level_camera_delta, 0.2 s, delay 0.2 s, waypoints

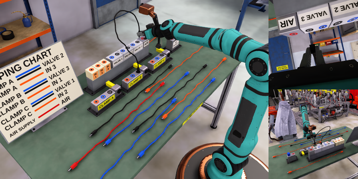R 35 704 1274, -68 43 60, -66 0 -75, 14. Base. Camera 908, 0 67 74, 100 0 0

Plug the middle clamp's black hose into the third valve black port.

R492512508501500500486 B500500500
